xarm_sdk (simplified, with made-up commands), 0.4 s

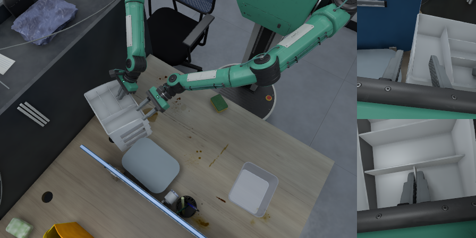R 767 -397 226, 58 -22 -79, -36 -93 0, 3. L 790 -232 278, 88 -33 -34, -36 -93 0, 45. Camera 1065 191 1311, -31 -24 -92, -57 82 -2
right.set_servo_cartesian([766.7, -396.6, 225.7, -179.8, -38.1, -21.1])
right.set_gripper_position(22)
left.set_servo_cartesian([789.6, -231.7, 277.6, -180.0, -69.9, -20.9])
left.set_gripper_position(348)

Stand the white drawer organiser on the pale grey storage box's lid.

right.set_servo_cartesian([766.2, -396.1, 227.2, -179.7, -38.1, -21.1])
right.set_gripper_position(0)
left.set_servo_cartesian([818.6, -244.6, 240.9, -179.9, -69.9, -21.4])
